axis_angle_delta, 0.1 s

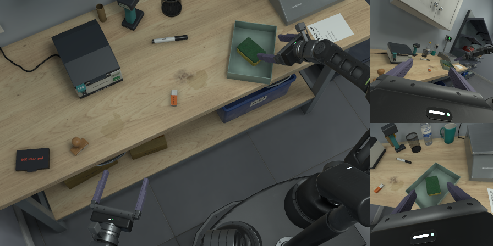R 571 -295 143, 67 19 -72, 27 -96 0, 95. L 366 350 227, 74 -67 -7, -66 -74 9, 110. Camera -39 369 1577, 33 -17 -93, -48 -88 0

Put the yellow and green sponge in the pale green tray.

done
